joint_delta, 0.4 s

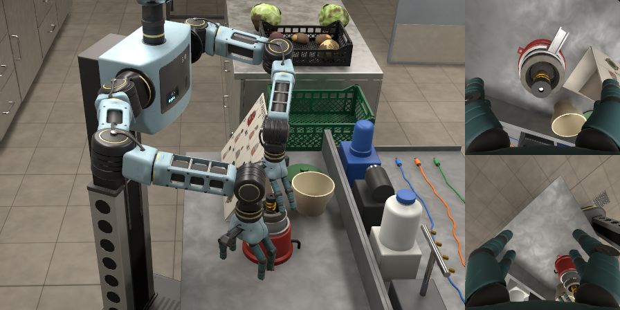R joints 103 69 -109 85 -85 84 31, 496 -428 319, 0 0 -100, -96 27 0, 90, tips 18 -53 131, 19 53 131, -19 53 131, -19 -53 131. L joints 87 9 -107 86 -92 72 -142, 435 -27 210, 0 0 -100, -76 65 0, 112, tips 19 90 117, 19 -88 118, -19 -89 118, -19 89 117. Torso joints 844. Base. Camera 813 -1420 1292, -29 79 -55, 93 36 2

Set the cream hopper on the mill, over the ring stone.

R500499500500500500501499t500500500i500500500m500500500r500499500 L530582514541517521732500t500497502i500503502m500503502r500497502 B500500500
